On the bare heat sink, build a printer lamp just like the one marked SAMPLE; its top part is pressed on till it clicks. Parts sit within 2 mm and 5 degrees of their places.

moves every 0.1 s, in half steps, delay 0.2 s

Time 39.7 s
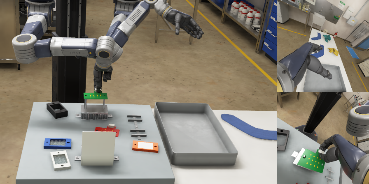C525 R476677629501600492490508599009t514534624i524558626m507559626r490543556l478542551e407632610 L568618665529550419407495463096t515512623i521394624m504394625r487393622l472396602e483646664

hold
hold
R499502503
R499504503500504500500
R499504503
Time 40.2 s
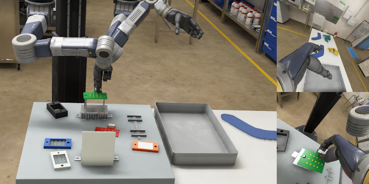C525 R476677629501600492490508599009t514534624i524558626m507559625r490543556l478542551e407632610 L568618665529550419407495463096t515512623i521394624m504394625r487393622l472396602e483646664

R499502503500504500500
hold
R501500502
hold
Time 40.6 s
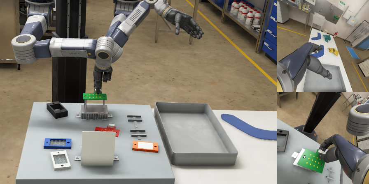C525 R475678629501600492493508599009t514534624i524558626m507558625r490543556l478542551e406633610 L568618665529550419407495463096t515512623i521394624m504394625r487393622l472396602e483646664

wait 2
R499498503498498501500
hold
R501500502
R501504502
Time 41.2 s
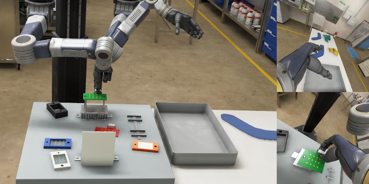C525 R475678629501600492492508599009t514534624i524558626m507558625r490543556l478542551e406633610 L568618665529550419407495463096t515512623i521394624m504394625r487393622l472396602e483646664

R499506503
R499504503
R499504503
R501506502
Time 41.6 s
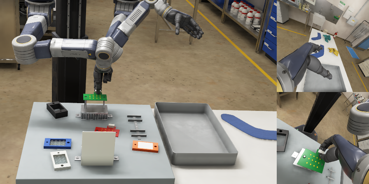C525 R476679629500600491492509599009t514534624i524558626m507559626r490543556l478542551e407633610 L568618665529550419407495463096t515512623i521394624m504394625r487393622l472396602e483646664

hold
hold
hold
hold
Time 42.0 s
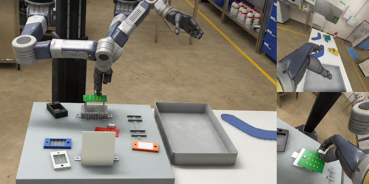C525 R476680629500600491492509599009t514534624i524558626m507559625r490543556l478542551e407634610 L568618665529550419407495463096t515512623i521394624m504394625r487393622l472396602e483646664

hold
R498504501
R498512501
R499522503
R501530502e503508501
R500532500
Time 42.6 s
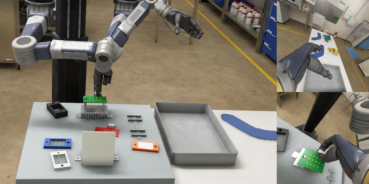C525 R476682629500600491492509599009t514534624i524558626m507559625r490543556l478542551e406635611 L568618665529550419407495463096t515512623i521394624m504394625r487393622l472396602e483646664

R499532503
R499528503
R499520503
R501512502
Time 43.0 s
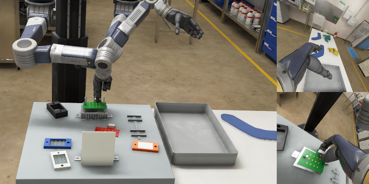C525 R476689629500600491492509599009t515534624i524558626m507559626r490543556l478542551e406637611 L568618665529550419407495463096t515512623i521394624m504394625r487393622l472396602e483646664

R501506502t502508498i500496499m499496498
R499500503t501503499i500499499m500499499
Rt500499500i500501500m500501500
R498496501t500498500i499502500m500502500
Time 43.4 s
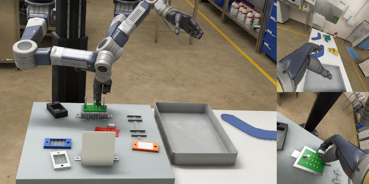C525 R476691629500600491492509599010t515534625i524558626m506559625r490543556l478542551e406639611 L568618665529550419407495463096t515512623i521394624m504394625r487393622l472396602e483646664

Rt500497500i499503500m500503500
Rt500496500i500504500m500504500
Ri500505500m500504500r500498504l501499504
Rl500499503
Rr500498506l501498506
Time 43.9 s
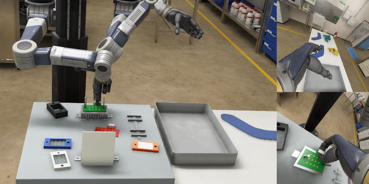C525 R475691629500600491492509599018t514530625i524562626m506563626r490543556l478542551e406639611 L568618665529550419407495463096t515512623i521394624m504394625r487393622l472396602e483646664

Rl500499503
Rr500500504l500500503
R501498502r500500502l500500502
R501492502r500500502 L499502503500504500500
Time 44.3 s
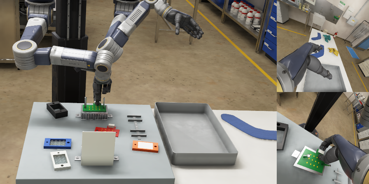C525 R476691629500600491492509599021t514529625i523565626m506565626r490541562l478539557e406639611 L568618665529550419407495463096t515512623i521394624m504394625r487393622l472396602e483646664

R499484503r500500502 L499506504500508500500
R499470503l501500501 L499514504500514500500
R499456503e506474494 L499520504499522498500
R499438503500502500500r500499501e499464492 L498526507499530498500
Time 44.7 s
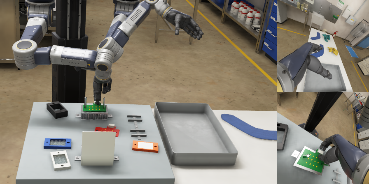C525 R476689629500600491492509599022t514529625i523565626m506565626r490541565l478539558e406638611 L567619665527551418406495466096t515512623i521394624m504394625r487393622l472396602e484645664

R499428496499508498500 L498532507501534497500
R494440470501518491500 L498532507501534497500
R485460442502528487500 L498532505499536498500
R478482416501532485500 L495532504499536498500e556484497
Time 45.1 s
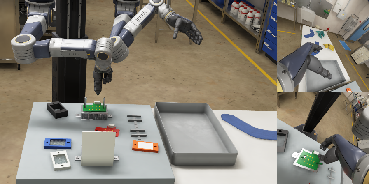C525 R476677628501600491495509599022t514529625i523565626m506565626r490540566l479539559e405632610 L567625666510550414401496486096t515512623i521394624m504394625r487393622l472396602e491643662

R475496403500532483500 L498530505502534499500e547456489
R475502403498532484500 L500528506502532499500e532388478
R477504408497530486500 L498528507499530498500e527342482
R478504410497530486500 L495530504499532498500e540340505
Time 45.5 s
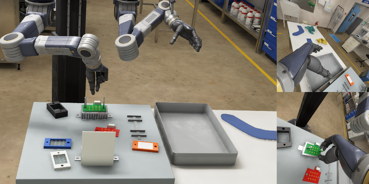C525 R471672608512599490522507597022t514529625i523565626m506565626r490540566l479539559e392633611 L565633667485551415401497516096t515512623i521394624m504394625r487393622l472396602e505629659

R478502404496530484500 L497532503501536497500e554370519
R477502400494532483500 L497530503501534497500e554410525
R478504399492532484500 L499524503501528497500e546440526
R477504400491532486500 L499516503501520497500e530464519
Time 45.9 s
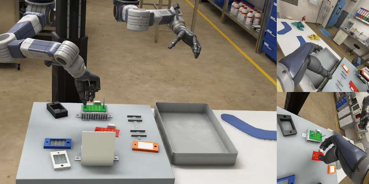C525 R467672589519597486542505591022t514529625i523565626m506565626r490540566l479539559e388634612 L564639667467550420407498538096t515512623i521394624m504394625r487393622l472396602e513605661

R477502400491532486500 L497510503501512497500e517480513
R477502400491532486500 L499506503499506498500
R479504401489532487500
R481504401487534488500e517490494
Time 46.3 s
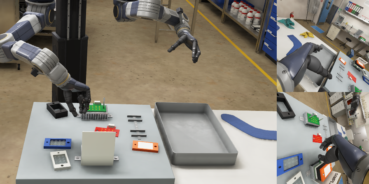C525 R463673566525594475563503577022t514529625i523565626m506565626r490540566l479539559e386634612 L563643667455550426415500552096t515512623i521394624m504394625r487393622l472396602e521595665

R480502403487534488500
R481514413486532490500
R486530426484532491500
R493548451484530491500
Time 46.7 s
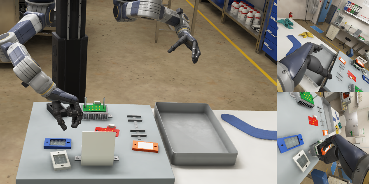C525 R457675540526588460583501556022t514529625i523565626m506565626r490540566l479539559e391633611 L563644667454550427415500553096t515512623i521394624m504394625r487393622l472396602e522596665

R498560477487528492500
R500552494490520495500
R501536502492512496500
R502518506495506498500
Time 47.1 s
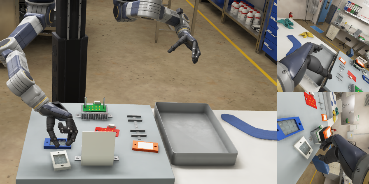C525 R455684530521583448592501538022t514529625i523565626m506565626r490540566l479539559e389640613 L563644667454550427415500553096t515512623i521394624m504394625r487393622l472396602e522596665

R502506506
hold
hold
L499498503
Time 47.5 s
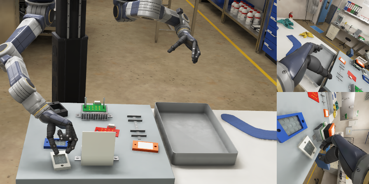C525 R455690530519580444594500533022t514529625i523565626m506565626r490540566l479539559e387645615 L563644667454550427415500553096t515512623i521394624m504394625r487393622l472396602e522596665

hold
R499498503
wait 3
L499500504
hold
L499500504
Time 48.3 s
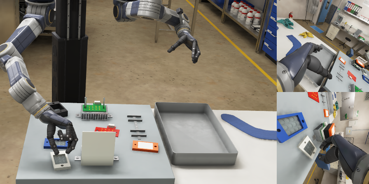C525 R455690530519580444594500533022t514529625i523565626m506565626r490540566l479539559e387645615 L563644667454550427415500553096t515512623i521394624m504394625r487393622l472396602e522596665

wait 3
Rt500498500i500503500m500498499
Rt500488502i499514502m499488490
Rt500473501i497529501m499481474
Rt500466499i493533498m500481462
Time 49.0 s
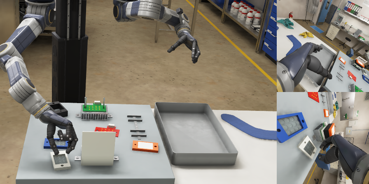C525 R455690530519580444594500533023t514527625i523567626m506564625r490540566l479539559e387645615 L563644668454550427415500553096t515512623i521394624m504394625r487393622l472396602e522596665

Rt501472497i494524496m501493465
Ri495512497m501499478
Rm500500490
Rm500499496
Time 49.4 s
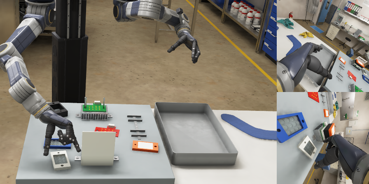C525 R455690530519580444594500533069t515490624i516604624m506544579r490540566l479539559e387645615 L563644668454550427415500553096t515512623i521394624m504394625r487393622l472396602e522596665

Rm500500498
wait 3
R499500503t500501500i500499500
R499502503t500504501i500497501
R499504504t500508502i500496501m500500499r500500499
